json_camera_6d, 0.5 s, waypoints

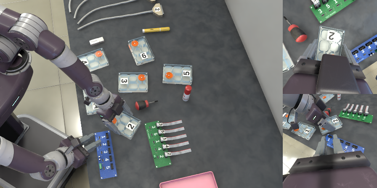R -168 165 1189, 59 -29 76, 71 63 -32, 24. L -71 108 1289, 43 61 66, -50 77 -39, 79. Camera 2027, 1 -45 -89
{"right": {"position": [-0.168, 0.165, 1.189], "rotation": [0.383, -0.725, -0.572, 0.712, 0.627, -0.317], "gripper": 0.024}, "left": {"position": [-0.071, 0.108, 1.289], "rotation": [0.752, 0.162, -0.639, -0.498, 0.775, -0.390], "gripper": 0.079}}

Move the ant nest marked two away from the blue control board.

{"right": {"position": [-0.168, 0.166, 1.189], "rotation": [0.383, -0.725, -0.573, 0.712, 0.627, -0.317], "gripper": 0.024}, "left": {"position": [-0.069, 0.084, 1.249], "rotation": [0.756, 0.156, -0.636, -0.490, 0.778, -0.392], "gripper": 0.068}}
